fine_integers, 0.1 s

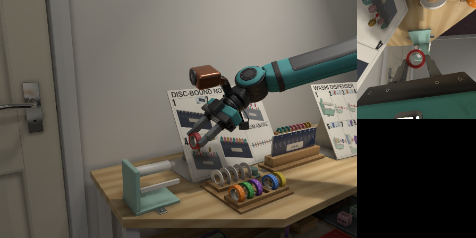R 661 606 153, 20 75 -63, -98 9 -19, 45. Base. Camera 116 1070 371, 78 -58 -22, -59 -81 0
66144,60554,15313,-16334,16421,5608,4456,0,0,0

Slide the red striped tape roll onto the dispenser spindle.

66360,60763,14265,-16332,16420,5609,4181,8,-12,-2
